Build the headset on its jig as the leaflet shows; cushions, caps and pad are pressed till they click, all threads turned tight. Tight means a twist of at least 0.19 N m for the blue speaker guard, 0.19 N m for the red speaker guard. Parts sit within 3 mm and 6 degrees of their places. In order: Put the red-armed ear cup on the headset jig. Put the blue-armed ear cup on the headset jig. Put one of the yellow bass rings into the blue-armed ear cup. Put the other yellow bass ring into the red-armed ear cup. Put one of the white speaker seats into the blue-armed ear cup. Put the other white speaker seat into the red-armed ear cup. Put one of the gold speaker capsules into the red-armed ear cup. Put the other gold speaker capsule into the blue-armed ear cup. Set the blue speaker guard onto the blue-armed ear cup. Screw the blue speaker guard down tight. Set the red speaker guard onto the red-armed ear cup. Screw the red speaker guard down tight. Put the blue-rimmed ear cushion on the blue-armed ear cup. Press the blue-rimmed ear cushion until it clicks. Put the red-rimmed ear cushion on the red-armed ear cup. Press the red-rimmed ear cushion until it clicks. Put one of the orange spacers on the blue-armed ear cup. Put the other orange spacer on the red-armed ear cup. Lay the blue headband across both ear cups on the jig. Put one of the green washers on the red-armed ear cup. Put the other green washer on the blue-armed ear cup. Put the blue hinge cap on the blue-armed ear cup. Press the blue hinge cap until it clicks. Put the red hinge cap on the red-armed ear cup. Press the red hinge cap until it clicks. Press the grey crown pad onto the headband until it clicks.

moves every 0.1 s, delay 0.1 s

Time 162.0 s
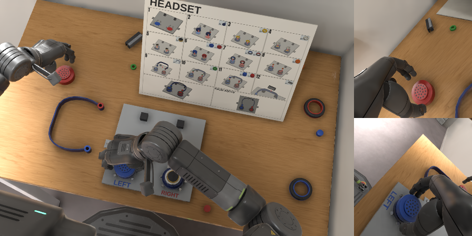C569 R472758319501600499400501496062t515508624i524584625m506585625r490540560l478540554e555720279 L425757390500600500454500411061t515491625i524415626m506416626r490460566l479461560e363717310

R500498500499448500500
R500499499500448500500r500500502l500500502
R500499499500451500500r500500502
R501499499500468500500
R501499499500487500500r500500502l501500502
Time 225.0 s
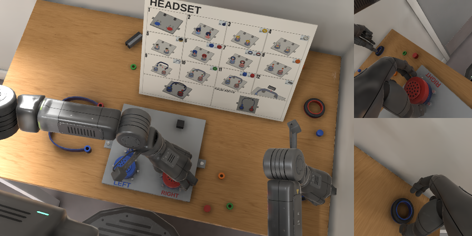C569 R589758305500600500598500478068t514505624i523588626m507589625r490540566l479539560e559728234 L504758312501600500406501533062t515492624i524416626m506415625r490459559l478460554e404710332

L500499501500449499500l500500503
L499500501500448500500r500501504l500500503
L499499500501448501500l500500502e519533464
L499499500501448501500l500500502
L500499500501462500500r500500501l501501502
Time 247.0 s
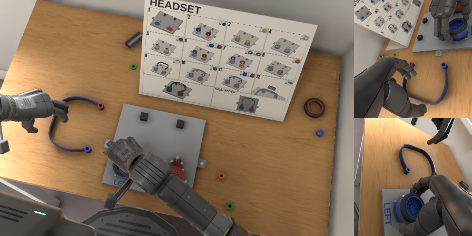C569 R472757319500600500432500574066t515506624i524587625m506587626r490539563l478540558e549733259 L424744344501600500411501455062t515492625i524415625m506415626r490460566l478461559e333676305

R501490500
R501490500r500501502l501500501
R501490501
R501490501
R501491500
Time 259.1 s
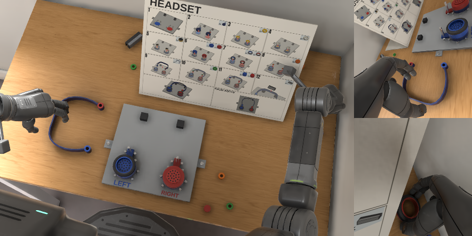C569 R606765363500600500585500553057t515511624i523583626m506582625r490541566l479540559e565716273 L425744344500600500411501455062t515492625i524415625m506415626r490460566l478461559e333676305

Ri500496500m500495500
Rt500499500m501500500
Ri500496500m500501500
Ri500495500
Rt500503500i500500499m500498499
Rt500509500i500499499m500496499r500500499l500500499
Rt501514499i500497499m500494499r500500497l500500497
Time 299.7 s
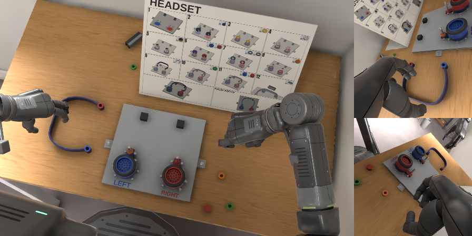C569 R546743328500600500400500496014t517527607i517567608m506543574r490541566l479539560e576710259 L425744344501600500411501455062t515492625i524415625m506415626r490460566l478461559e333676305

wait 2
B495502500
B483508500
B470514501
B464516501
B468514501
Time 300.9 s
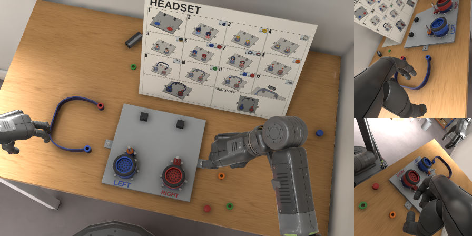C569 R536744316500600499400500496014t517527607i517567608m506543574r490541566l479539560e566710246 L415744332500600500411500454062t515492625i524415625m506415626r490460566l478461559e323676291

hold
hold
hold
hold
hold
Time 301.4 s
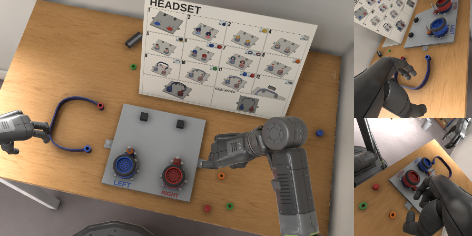C569 R535743315500600500400500496014t517527607i517567608m506543574r490541566l479539560e566710246 L414744330501600500411501454062t515492625i524415625m506415626r490460566l478461559e323676291

hold
R500501500
R500508499
R501517499
R502526499
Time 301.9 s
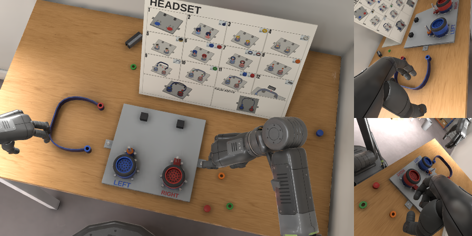C569 R536748315500600499400500496014t517527607i517567608m506543574r490541566l479539560e566711245 L414744330501600500411501454062t515492625i524415625m506415626r490460566l478461559e323676291

R503532500
R502533500
R501530500
R500526500
R500523499
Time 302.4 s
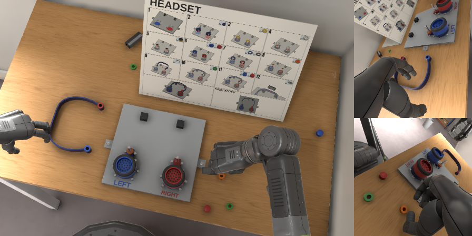C569 R536762315500600499400500496014t517527607i517567608m506543574r490541566l479539560e562715244 L414744330501600500411501454062t515492625i524415625m506415626r490460566l478461559e323676291

R500518499
R500514500
R500510500
R500507500
hold
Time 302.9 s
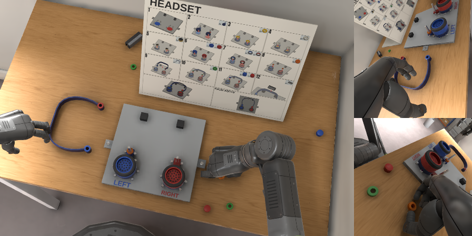C569 R536769315500600500400500496014t517527607i517567608m506543574r490541566l479539560e561717244 L414744330501600500411501454062t515492625i524415625m506415626r490460566l478461559e323676291

hold
hold
Rt500504500i500495501 Lt500496500i500506500m500506500
Lt500490500i500511500m500511500
Rt500504500 Lt500489500i500512500m500512500
Ri501495500 Lt500490500i500511500
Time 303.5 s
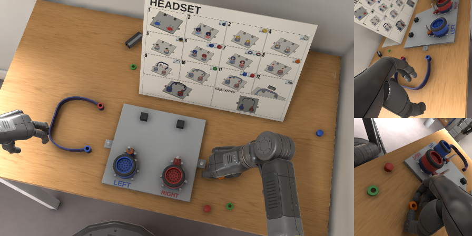C569 R536770315500600500400500496008t517530607i518563608m506543574r490541566l479539560e561717244 L414744330501600500411501454045t515484625i524424626m506424626r490460566l478461559e323676291

Rt500502500i501494500 Lt500492500i500506500m500506500
Rt500500499i500499500 Lt500497500
Ri500499498m500500499r500500499l500500499 Lm500501500
Rt501502498i501498498m500500497r500500497l500500497 Lt500496499i499503499m500503499r500500499
R500496500i501497498 L503501501500496500500t500498500i500501500m500501500r499500500
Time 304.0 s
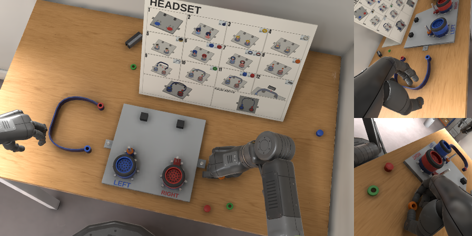C569 R536770315500600500400500496006t517531606i518561607m507543573r490541565l479539559e561717244 L414744330501600500411501454032t515477625i524431625m506430626r490460566l478461559e323676291

R500488500t501504499i501496499m500500497r500500497 L508505503500490500500
R499477500501500500500t500503499i500496499m500500497r500500497l501501497 L514509506500482500500
R498467500m500500497 L519512508500476501500i500499500
R489463503500502500500m500500497r500500497 L520513509500473500500r501500500
R475466508500506500500i501495498m500500497r500501497l500500498 L518514509500474500500
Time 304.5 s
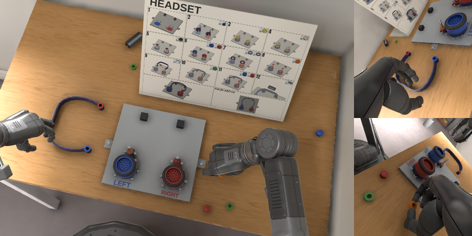C569 R535758315500600501400500497005t518532606i518561608m507543568r490541561l479540555e563714244 L421749333500600500430500429030t515476625i524431625m506431626r490460566l478461559e329686296

R464477511500509500500 L513515507500478500500
R459489513500511500500 L508515504501483500500
R459496512500511501500m500501498r500501498l500501499 L504514502501489500500
R463498510500509501500 L502511500
R469499509500508500500 L500508499
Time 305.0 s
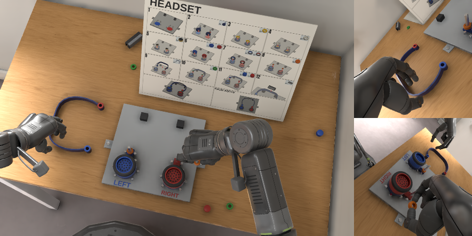C569 R514751322500600500401500515005t518532606i518560608m507544564r490542557l478541552e558718249 L425757336500600500451500413030t515476625i524430625m506431626r490460566l478461559e336696299

R475500508500507500500
R482500505501505500500
R487500503501503500500
R492499502
hold
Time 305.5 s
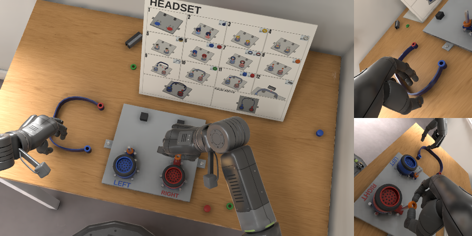C569 R507752324501600501402500521005t518532606i518560608m507544564r490542557l478541552e554721251 L425757335500600500451500413030t515476625i524430625m506431626r490460566l478461559e336697298

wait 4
R501500499
hold
hold
hold
R500500500
R500502500 L500502500
R500504501499500501500 L501504500
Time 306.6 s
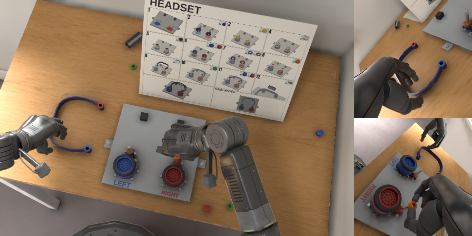C569 R507752324500600501402500521005t518532606i518560608m507544564r490542557l478541552e554721251 L425757336500600500451500413030t515476625i524430625m506431626r490460566l478461559e336697298

R500506501 L501505499
R500506500 L501505499499499500500
R500505499 L500505499
R500505499 L500505500
R500505500 L500505500
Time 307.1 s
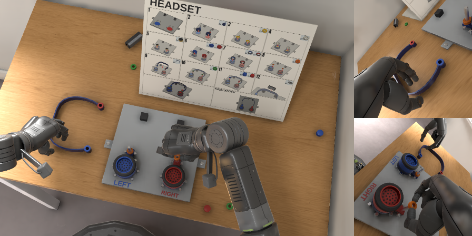C569 R507755324500600500402500521005t518532606i518560608m507544564r490542557l478541552e553722251 L425760335500600499451500413030t515476625i524430625m506431626r490460566l478461559e337698298

R500505500 L500504500
R500505500 L500504499
R500505500 L500504499
R500505500 L500505500
R500505500 L500505500
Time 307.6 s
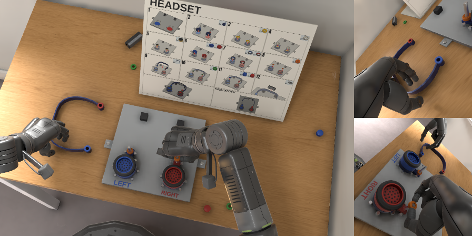C569 R507758325500600500402500521005t518532606i518560608m507544564r490542557l478541552e552723250 L425763335500600500451500413030t515476625i524430625m506431626r490460566l478461559e337699298

R500506499 L500504500
R500506499 L501503499
R500505500
R500505500
R500505500
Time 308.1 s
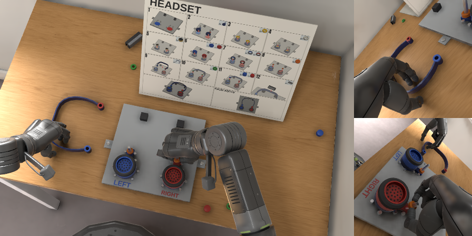C569 R507761325500600500402500521005t518532606i518560608m507544564r490542557l478541552e552723250 L425765335500600499451500413030t515476625i524430625m506431626r490460566l478461559e337700297

R500505499
R501505500
R501505500
R500505500
R500504500t499501499i501495497 L500499500
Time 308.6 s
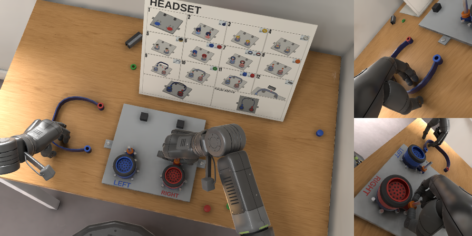C569 R507764324500600500402500521005t518532606i518560608m507544564r490542557l478541552e551724249 L425765335500600500451500413030t515476625i524430625m506431626r490460566l478461559e337700297

R500503500
hold
hold
R500500499
hold
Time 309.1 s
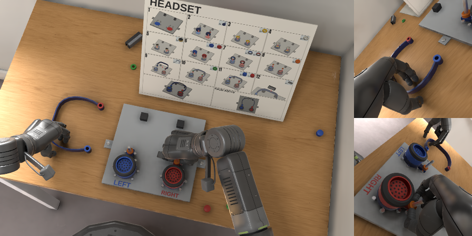C569 R507765325500600500402500521005t518532606i519560608m507544564r490542557l478541552e551724249 L425765335500600500451500413030t515476625i524430625m506431626r490460566l478461559e337700297

hold
L500499500t500496500i500503500m500504500
Lt500494500i500505500m500506500
Lt500494500i500505500
Lt500494500i500505500m500506500
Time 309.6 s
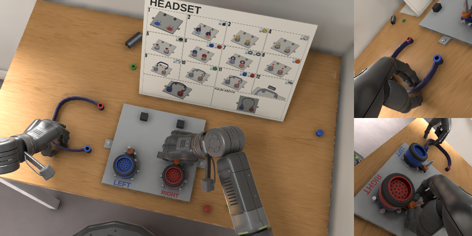C569 R507765324500600500402500521005t518532606i519560608m507544564r490542557l478541552e551724249 L425765335500600500451500413021t515471625i524435625m506436626r490460566l478461559e337700297

Lt500494500i500505500m500506500
Lt499495500i500505500m500506500
Lt499494500i500505500m500506500
Lt500494500i500505500m500506500
Lt500494500i500506500m500506500
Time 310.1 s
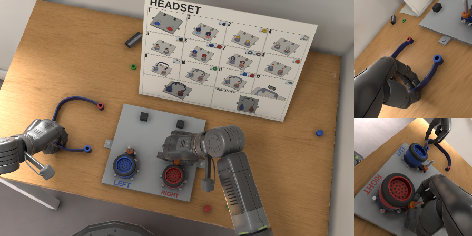C569 R507765324500600500402500521005t518532606i519560608m507544564r490542557l478541552e551724249 L425765335500600500451500413004t515462625i524443626m506445626r490460566l478461559e337700297

Li500506499m500502499
Lt500499499i500506500m500501499
Lt501490497i499502499m500505497
Lt502483494i498505497m500508496r500500497l501500498
Lt502478492i497507496m499510495
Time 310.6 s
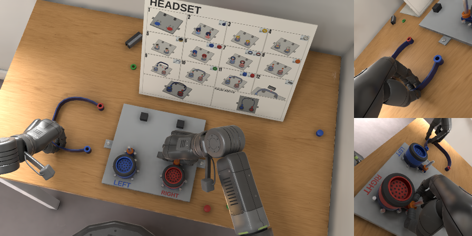C569 R507765324500600500402500521005t518532606i519560607m507544564r490542557l478541552e551724249 L425765335500600500451500413000t515461625i524446626m507446626r490460565l479461559e337700297

Ll501500497
Lt502481493r500500497
Ll500500498
Lr500500497l500500498
hold
Lr500500497l500499498
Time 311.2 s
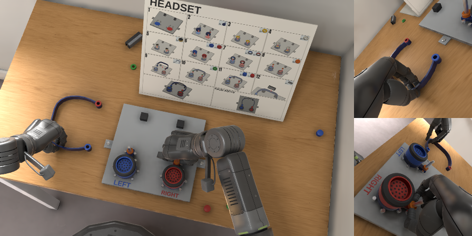C569 R507765324500600500402500521005t518532606i519560607m507544564r490542557l478541552e551724249 L425765335500600500451500413000t515460625i523445625m506446626r491460560l479460554e337700297

Ll502501500
hold
Ll501501501
Ll501501501
hold
Ll501501501
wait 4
Rt499501500i500498499
Rt500500499i500499500
Rt500499500i500501500
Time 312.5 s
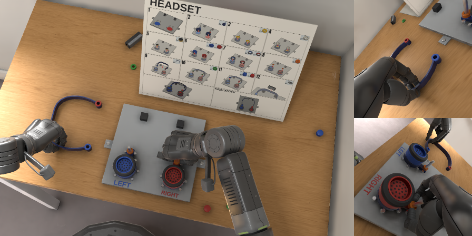C569 R507765324500600500402500521006t518532606i518561608m507544564r490542557l478541552e551724249 L425765335500600500451500413000t515460625i523445625m506446626r491460559l480462555e337700297

Rt500498500i500502500
Rt500497500
Rt500496501i500503500
Rt499496500i499505500m500499504r500499502l500499502
Rm500500506r500499504l501498503
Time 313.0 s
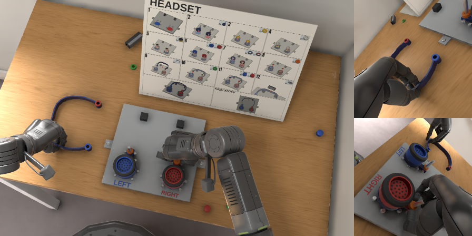C569 R507765324500600500402500521012t518527607i518565608m507544565r490542558l478541553e551724249 L425765335500600500451500413000t515460625i523445625m506446626r491460559l480462555e337700297

Rm500499507l501498506
Rm500500506
R500493500r500500502l500500503 L500493499501500499500e498495502
R500483500r500500502 L500481499503500498500
R502469499r500500502l500500501 L503468500505502497500
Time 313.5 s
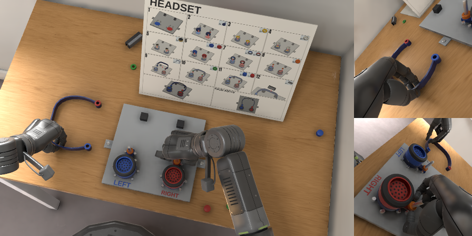C569 R507763324500600500402500521014t517526606i517567608m507544573r490541562l479539558e552724250 L425762335501600501451502413000t515460625i523445625m506446626r491460559l480462555e336698298

R504458497501501500500m500500501r500500502 L509457502506506497500
R511458490500508500500r500500502 L517460505506514497500
R522466481500518500500r500500502e518492472 L527472508505524497500
R533479473500527500500e521492452 L533486510504531496500
R538490468500531500500r500499501e520490440 L537494510504534495500
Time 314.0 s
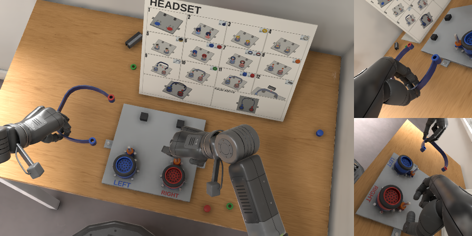C569 R517745316500600501412500548014t517526606i517567608m507544574r490541565l479539559e560719240 L438746339510599509424513436000t515460625i523445626m506446626r491460559l480462555e337692303

R539497467499531500500e516487436 L537499511503534495500
R538500467500531500500e510485437 L536500512501533497500
R536501469500530500500e504485440 L535499513500532499500
R533502472500527500500e497489447 L533499512500530500500
R530505475499525500500e489495454 L532499512501529500500
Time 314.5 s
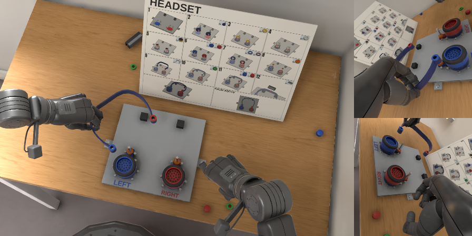C569 R534745302500600501444499583014t517526606i517567608m507544574r490540566l479539559e563712209 L454746344516599503403516482000t515460625i523445626m506446626r491460559l480462555e351684318

R525513479499523499500 L533500512500530499500
R518519484499520499500 L534499511500531499500
R510522491500513499500 L532499510500529499500
R503522497500506500500 L528499508500525499500
R500517500 L523499507500521499500
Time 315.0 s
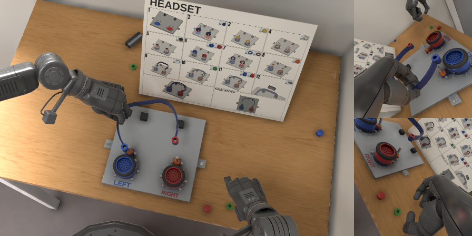C569 R542754295500600501470499595014t517526606i517567608m507544574r490540566l479539559e555715195 L471746349516599495406517531000t515460625i523445626m506446626r491460559l480462555e374689327

R499512500 L518499506500517499500
L513499505500512500500
L509498503501507500500
L504499501501503500500
hold
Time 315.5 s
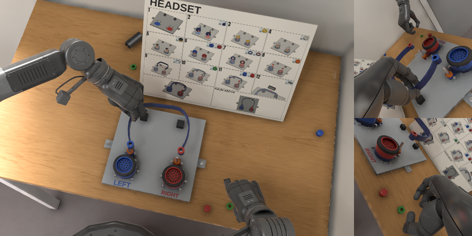C569 R542757294500600500470500595014t517526606i517567608m507544574r490540566l479539559e554716195 L478746351515598492414517548000t515460625i523445626m506446626r491460559l480462555e387690329

hold
L499499500
hold
hold
R499499500 L498499500
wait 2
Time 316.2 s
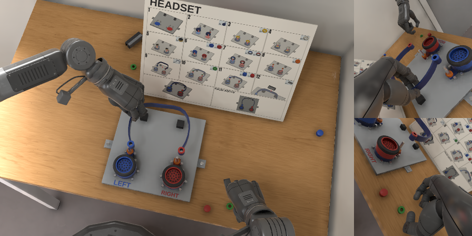C569 R542757295500600500470500595014t517526606i517567608m507544574r490540566l479539559e554716195 L477746351515599492414517548000t515460625i523445626m506446626r491460559l480462555e387690329

hold
L499499500500503500500
R499499500 L499499500501505501500
L499499501502506501500
L498499501502505502500
L499499500501503501500
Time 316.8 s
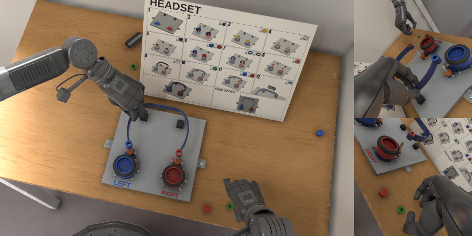C569 R542757295500600500470500595014t517526606i517567608m507544574r490540566l479539559e554716195 L477746351513599493417515554000t515460625i523445626m506446626r491460559l480462555e390689330

L499499500
hold
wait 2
R499500500
R499502500
R499504500
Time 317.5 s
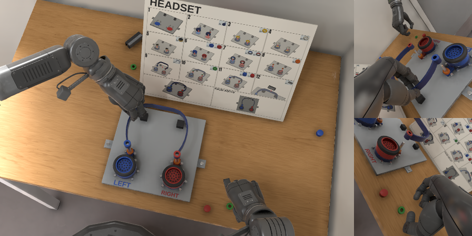C569 R542758295500600500470500595014t517526606i517567608m507544574r490540566l479539559e554716195 L477746351512599493418514555000t515460625i523445626m506446626r491460559l480462555e390689330

R499505500
R498505500 L499500500
R498504500 L499502500
R499504500 L499504499
R500505500 L500505499
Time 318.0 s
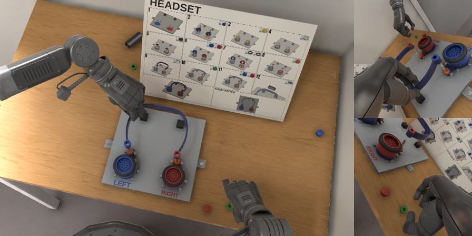C569 R542761295500600500470500595014t517526606i517567608m507544574r490540566l479539559e553717195 L477747351512599493418514555000t515460625i523445626m506446626r491460559l480462555e390690329

R499505500 L500505500
R499505500 L499505500
R499504500 L499505500
R499505500 L499505500
R499505500 L499505500
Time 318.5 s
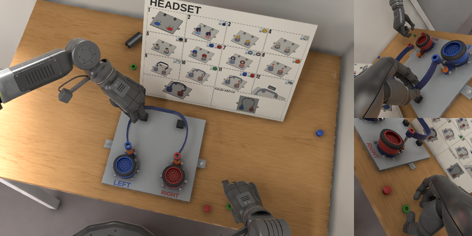C569 R542764295500600500470500595014t517526606i517567608m507544574r490540566l479539559e552718195 L477750351512599493418514555000t515460625i523445626m506446626r491460559l480462555e391691329

R499505500 L499505500
R500504500 L499505499
R500504500 L499504499
R499504500 L499504500
R499505500 L500505500
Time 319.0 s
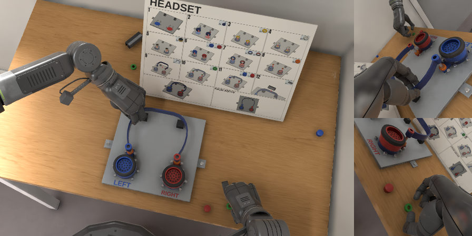C569 R542766295500600500470500595014t517526606i517567608m507544574r490540566l479539559e551718195 L477753351512599493418514555000t515460625i523445626m506446626r491460559l480462555e392693328

R499505500 L499505500e502499501
R499505500 L499505500
R499504499 L499504501
R499504499 L500505500
R499503499 L499504500
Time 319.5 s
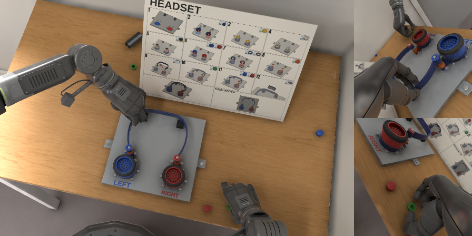C569 R542769295500600500470500595014t517526606i517567608m507544574r490540566l479539559e550719195 L477756351512599493418514555000t515460625i523445626m506446626r491460559l480462555e393693328

L499504500
L499504500
L499503500
L499501500
L499500500
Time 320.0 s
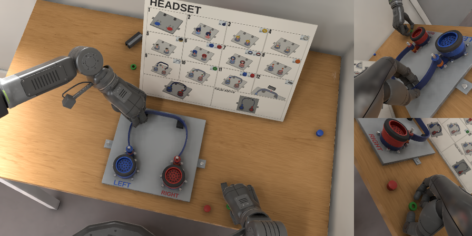C569 R542770295500600500470500595014t517526606i517567607m507544574r490540566l479539559e550719195 L477758351512599493418514555000t515460625i523445626m506446626r491460559l480462555e393694328

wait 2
Ri499501501
Rt500503500i500498500 Lt502486495i499507497m500507496l500501501
Rt500505500i500496500 Lt500495499i500502499m500503499l500501500
Ri501495500 Lt500501500i500499500m500499500l500499500
Ri500496500 Lt500501500i500499500l500499500
Rt500502500i500496500 Lt500502500i499498500m500498500
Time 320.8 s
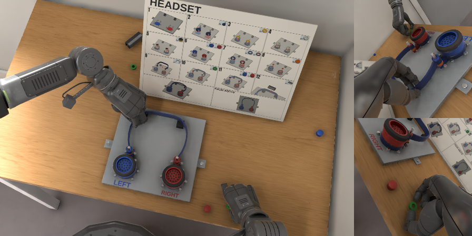C569 R542770295500600500470500595008t517530606i518563607m507544574r490540566l479539559e550719195 L477758351512599493418514555002t515461625i523443626m506445626r491460558l480462555e393694328

Ri500496500 Lt500502500i500498500m500498500l501500500
Ri500498500 Lt500506500i500495500m500495500r500500501l501500501
Rt500500499m500500499 Lt500511499i500490500m500490499r500500503l500500502
Rt501502499i501498499m500500497r500500497l500501498 Lt500510499i500491500m500490499r500501504
Rl501500497 Li500495500r499500502
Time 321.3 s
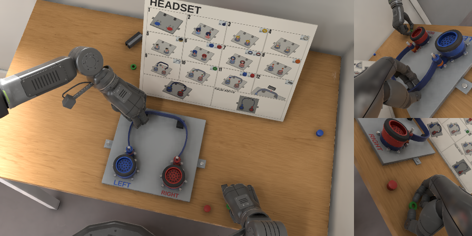C569 R542770295500600500470500595006t517531606i518561607m507544574r490540566l479539559e550719195 L477758351513599493418514555018t515469625i523436626m506437626r491460560l479462556e393694328

Rt501504499i501496499m500500497r500500497l501501497 Lr499500502l500500501
Ri500496499m500500497r500500497l501501498 Lr500500502
Rm500500497r500500497l500500498 Lr500500502l500499501
Rm500500497r500500497l500500498 Lr500500502
Rm500500497l500500498 Lr500500502l500499501
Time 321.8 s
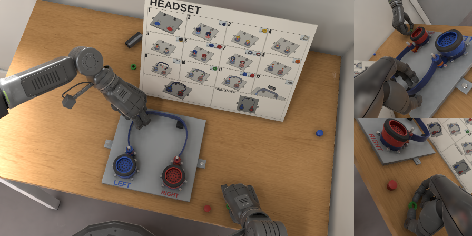C569 R542770295500600500470500595005t518532606i518561608m507544569r490540561l479540555e550719195 L477758351513599493418514555026t515473624i523433626m506432625r490461564l479462558e393694328

Rm500500497r500501498l500501498
Lr500499501l500500501
Ri501496498m500501498l500501499 Lr500499501
R499495501r499501499 L499493500501500500500
R499487501 L499482500501500501500
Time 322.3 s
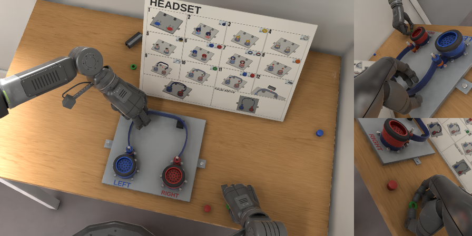C569 R542769295500600500470500595005t518532606i518560608m507545565r490541558l478541553e550719195 L477757351512599493418514555026t515474624i523433626m506432625r490460566l478461559e393694328

R498474501 L496476505501494502500
R496462502e509495504 L492477513501484503500
R488459509500496500500 L488484518501475503500
R476466519499489499500 L487490520501470502500e471486501
R466478528499484500500 L487496520500468502500e474485500
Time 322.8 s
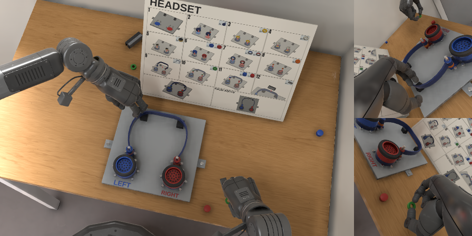C569 R535752300501600500461500592005t518532606i518560607m507545565r490541558l478541553e556717201 L473748359509600499403509523026t515474624i523433626m506432625r490460566l478461559e382687329

R461489533500482500500 L487498521500467503500
R461498533500482500500 L488500520500467503500
R460499532500482500500e493516552 L488499520500467502500
R463499530500483501500e489515548 L489498520499467502500
R467499526501485501500e488512543 L489498521498467502500
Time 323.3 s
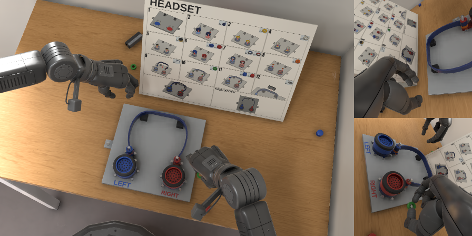C569 R516751316500600499435501576005t518532606i518560607m507545565r490541558l478541553e556723227 L467748370503600502406504466026t515474624i523433626m506432625r490460566l478461559e375679330

R473499521501487500500e489507535 L492498522498468502500
R477499517500490500500 L495499522498467502500
R483498513500493500500 L499498523499467502500
R488499509500495500500 L502499523500467501500
R493499505501497501500 L507499526500471500500
